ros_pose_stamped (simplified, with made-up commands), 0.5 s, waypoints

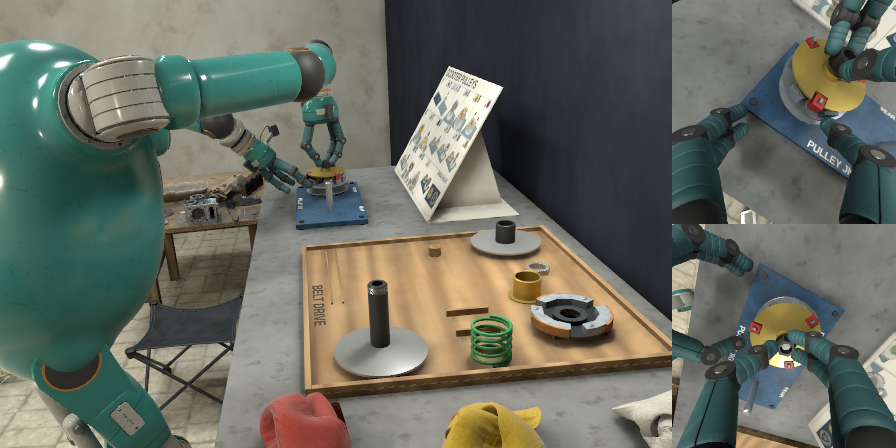R 579 -7 95, 0 0 -100, 99 -16 0, 11, tips 0 -14 145, 12 12 147, -12 15 146. L 529 44 38, 64 -28 -71, -15 -96 24, 80, tips 0 50 145, 12 -48 147, -12 -48 147. Base. Camera -317 -1100 441, 61 72 -34, 75 -66 -7
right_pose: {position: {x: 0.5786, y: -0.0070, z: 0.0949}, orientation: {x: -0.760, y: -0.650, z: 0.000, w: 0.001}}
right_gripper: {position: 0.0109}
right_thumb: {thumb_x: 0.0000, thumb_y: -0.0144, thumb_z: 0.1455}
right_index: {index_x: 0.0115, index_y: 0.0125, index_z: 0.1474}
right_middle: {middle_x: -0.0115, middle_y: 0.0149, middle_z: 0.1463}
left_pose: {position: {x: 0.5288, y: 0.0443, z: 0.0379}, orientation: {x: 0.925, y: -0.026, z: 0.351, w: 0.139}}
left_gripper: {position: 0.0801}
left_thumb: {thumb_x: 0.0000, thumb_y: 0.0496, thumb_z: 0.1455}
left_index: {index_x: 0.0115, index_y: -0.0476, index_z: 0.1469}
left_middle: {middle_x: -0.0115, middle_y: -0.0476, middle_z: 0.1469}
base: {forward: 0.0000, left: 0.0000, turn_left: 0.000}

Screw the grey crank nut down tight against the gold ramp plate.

right_pose: {position: {x: 0.5802, y: -0.0074, z: 0.0938}, orientation: {x: -0.985, y: -0.175, z: 0.001, w: 0.000}}
right_gripper: {position: 0.0000}
right_thumb: {thumb_x: 0.0000, thumb_y: -0.0024, thumb_z: 0.1405}
right_index: {index_x: 0.0115, index_y: -0.0001, index_z: 0.1424}
right_middle: {middle_x: -0.0115, middle_y: 0.0065, middle_z: 0.1437}
left_pose: {position: {x: 0.5318, y: 0.0448, z: 0.0366}, orientation: {x: 0.926, y: -0.021, z: 0.352, w: 0.134}}
left_gripper: {position: 0.0766}
left_thumb: {thumb_x: 0.0000, thumb_y: 0.0456, thumb_z: 0.1455}
left_index: {index_x: 0.0115, index_y: -0.0478, index_z: 0.1469}
left_middle: {middle_x: -0.0115, middle_y: -0.0478, middle_z: 0.1469}
base: {forward: -0.0001, left: -0.0002, turn_left: 0.000}
